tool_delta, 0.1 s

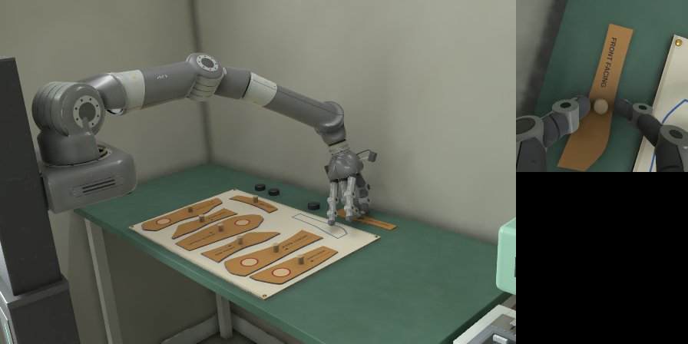R 248 634 1526, 27 93 -24, -57 -4 -82, 27, tips 0 -27 176, 30 123 158, 0 24 177, -30 122 160. Base. Camera 660, -3 31 95, 100 8 0

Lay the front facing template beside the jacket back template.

R499499503500500500486t500506501i500501500m500494500r500503497 B500500500
